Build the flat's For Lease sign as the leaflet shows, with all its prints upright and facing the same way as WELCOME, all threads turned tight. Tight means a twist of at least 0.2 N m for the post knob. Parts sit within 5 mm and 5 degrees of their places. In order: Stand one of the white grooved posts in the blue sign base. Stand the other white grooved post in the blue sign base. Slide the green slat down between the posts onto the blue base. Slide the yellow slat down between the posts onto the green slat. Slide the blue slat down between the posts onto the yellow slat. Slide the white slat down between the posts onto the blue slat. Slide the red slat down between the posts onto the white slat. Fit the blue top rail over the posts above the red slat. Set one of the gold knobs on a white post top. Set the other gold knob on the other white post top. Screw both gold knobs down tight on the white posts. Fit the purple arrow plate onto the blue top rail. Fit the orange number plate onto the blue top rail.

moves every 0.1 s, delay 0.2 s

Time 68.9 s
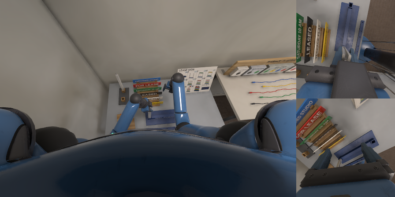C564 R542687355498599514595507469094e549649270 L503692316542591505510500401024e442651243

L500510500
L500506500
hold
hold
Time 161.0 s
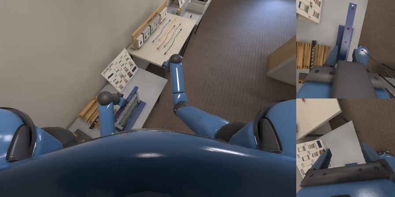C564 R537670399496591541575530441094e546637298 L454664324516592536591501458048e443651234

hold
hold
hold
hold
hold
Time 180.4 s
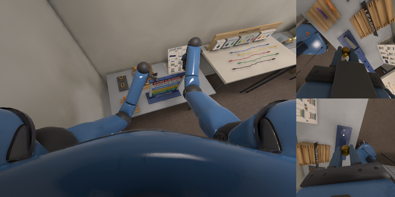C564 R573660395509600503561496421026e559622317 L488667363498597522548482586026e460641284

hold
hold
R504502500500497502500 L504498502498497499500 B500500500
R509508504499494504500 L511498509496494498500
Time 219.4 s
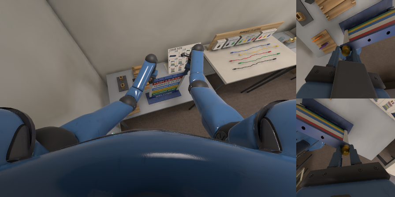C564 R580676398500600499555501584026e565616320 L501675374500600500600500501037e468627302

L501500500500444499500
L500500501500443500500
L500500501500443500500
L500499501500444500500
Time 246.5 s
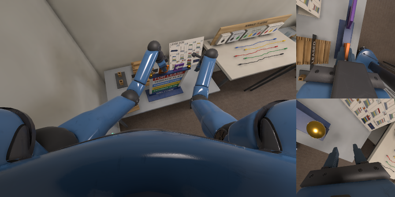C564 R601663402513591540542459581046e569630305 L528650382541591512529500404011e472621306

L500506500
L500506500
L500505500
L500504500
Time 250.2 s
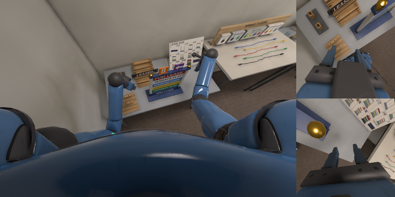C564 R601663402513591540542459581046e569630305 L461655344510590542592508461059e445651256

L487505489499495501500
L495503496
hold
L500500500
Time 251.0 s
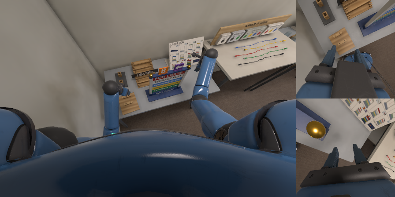C564 R601663402513591540542459581046e569630305 L454658338505591542595509469059e444651249

hold
hold
hold
hold
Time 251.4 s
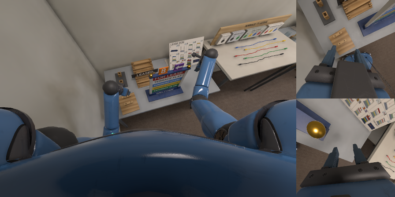C564 R601663402513591540542459581046e569630305 L454658338505591542595509469059e444651249

done
